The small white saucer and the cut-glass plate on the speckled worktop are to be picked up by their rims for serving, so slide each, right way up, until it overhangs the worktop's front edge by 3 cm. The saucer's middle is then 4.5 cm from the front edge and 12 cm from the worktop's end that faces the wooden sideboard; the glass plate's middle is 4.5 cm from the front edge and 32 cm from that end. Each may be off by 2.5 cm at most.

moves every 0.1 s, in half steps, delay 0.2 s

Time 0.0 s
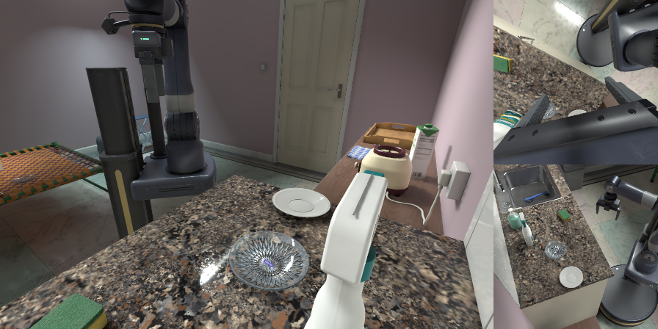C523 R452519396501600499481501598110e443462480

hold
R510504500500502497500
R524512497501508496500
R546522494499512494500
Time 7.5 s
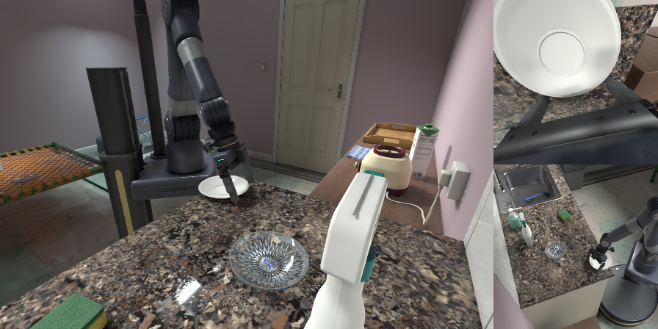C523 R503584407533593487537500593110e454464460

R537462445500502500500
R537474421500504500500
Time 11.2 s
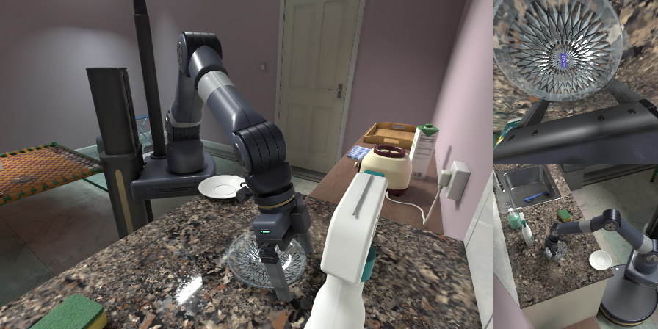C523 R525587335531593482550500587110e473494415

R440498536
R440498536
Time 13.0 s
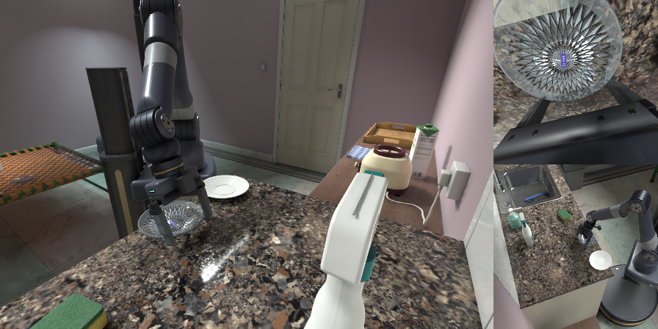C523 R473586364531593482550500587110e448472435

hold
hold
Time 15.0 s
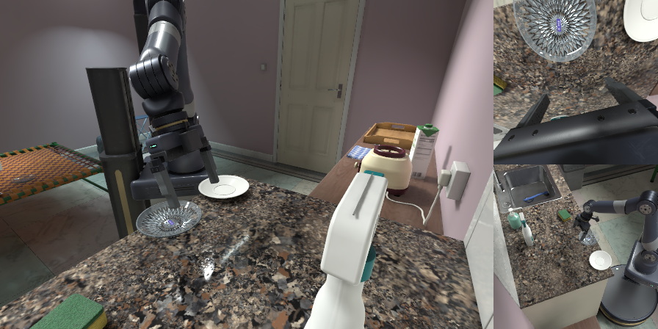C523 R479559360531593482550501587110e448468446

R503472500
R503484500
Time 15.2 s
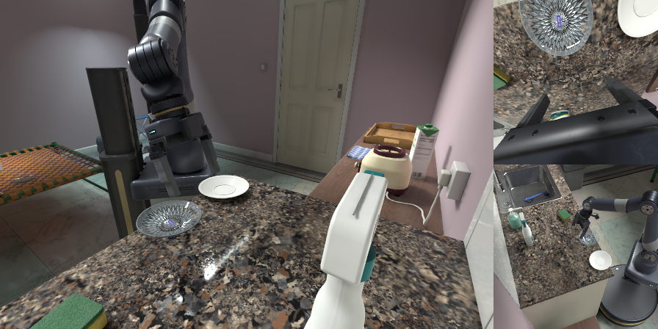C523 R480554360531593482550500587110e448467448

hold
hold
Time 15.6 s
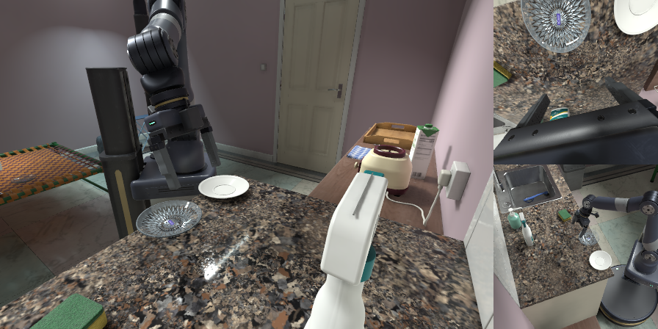C523 R480552360531593482550500587110e448467448

hold
hold
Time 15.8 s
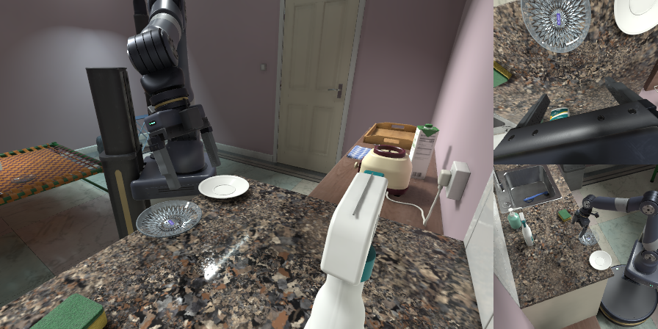C523 R480552360531593482550500587110e448467448

hold
hold
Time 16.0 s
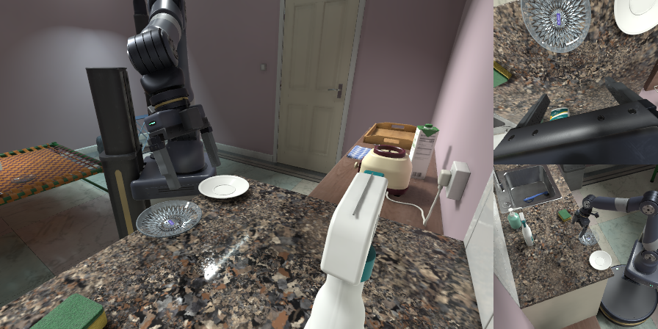C523 R480552360531593482550500587110e448467448

hold
hold
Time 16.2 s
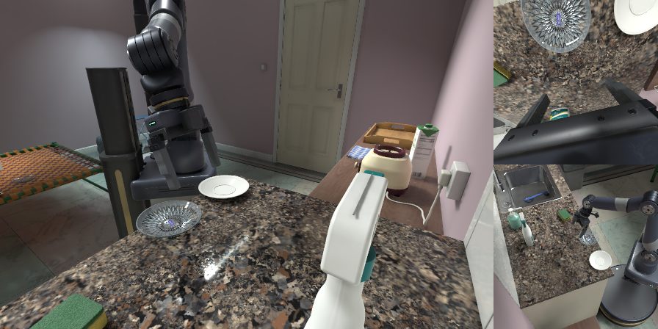C523 R480552360531593482550500587110e448467448

done
